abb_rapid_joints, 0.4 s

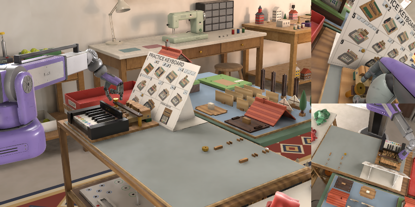R joints -49 84 198 -36 -76 79, 597 479 97, -2 -1 -100, 91 -41 -1, 16, tips 15 23 121, 15 72 123, 6 36 87, -9 30 77, -18 32 67. Torso joints 687. Base. Camera -86 -1384 714, 41 86 -31, 90 -44 -4
MoveAbsJ [-49.1,84.4,197.6,-36.0,-76.0,79.2], vmax, fine, tool0;
g_MoveTo 15.5;
Set_thumb [14.7,23.4,121.4];
Set_index [15.4,72.1,122.8];
Set_middle [6.3,35.7,86.6];
Set_ring [-8.7,30.4,76.8];
Set_little [-17.7,32.0,67.1];
Set_torso [686.9];
Set_base [0.0,0.0,0.0];

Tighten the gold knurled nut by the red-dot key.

MoveAbsJ [-41.8,83.7,137.6,-10.0,-48.2,17.2], vmax, fine, tool0;
g_MoveTo 15.2;
Set_thumb [14.6,23.6,121.4];
Set_index [15.5,72.5,122.7];
Set_middle [6.2,35.9,87.0];
Set_ring [-8.7,30.9,77.6];
Set_little [-17.7,32.3,70.7];
Set_base [-0.1,0.2,0.0];
